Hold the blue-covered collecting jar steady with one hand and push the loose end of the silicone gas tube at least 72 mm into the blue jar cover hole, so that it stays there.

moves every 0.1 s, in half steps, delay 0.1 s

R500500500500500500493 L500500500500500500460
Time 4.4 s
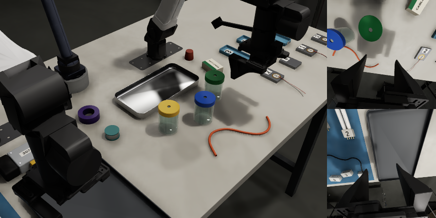C540 R451640354501600502572498570075 L554642457499600498570502571075

R515502500493498496500 L497500497499498502460
R535504502483492493500 L493500489500496506460
R576510511470484482500 L489498482500490508476
R623518527456472474500 L486496471498484508500
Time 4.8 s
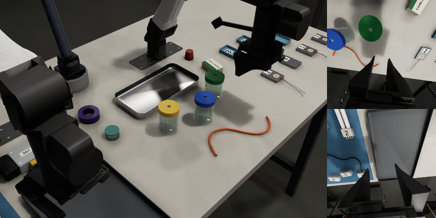C540 R453641355502600500569498572068 L554642457499600498570502571028

R659512546447466461500 L484500457496476507500
R679500559442464451500 L480504448493472508500
R680484567443466441500 L478510435491468508500
R676470575445470435500 L483514426489464509500
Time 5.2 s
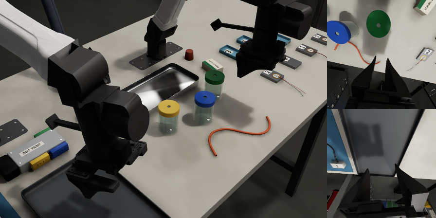C540 R474646368519597484551504586068 L553641452498600495563505578028

R666458586452472431500 L485518420489462509500
R659450596457474428500 L485520418489460509500
R648444612466476427500 L484524416491458510500
R636440623472478427500 L480530414490458512500
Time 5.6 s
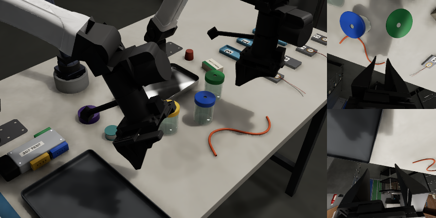C540 R494644386547585475535508593068 L550643444496600492550509586028

R622434635479478425500 L480536414492458512500
R606426647485480424500 L480542414494456513500
R588422657492480424500 L482552415496456513500
R572420660497482426500 L482560415498456514500
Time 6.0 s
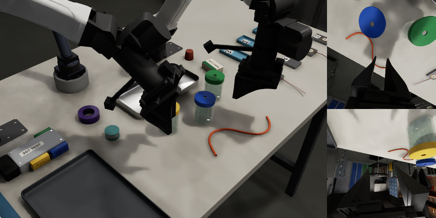C540 R508641409571567480521508598068 L547647435492599491533511594028

R559442650503484436500 L482568421498460514500
R550480632505488449500 L485570426500464515500
R539502600505494462500 L489566440500470513500
R530514566507498471500 L491558455500478508500
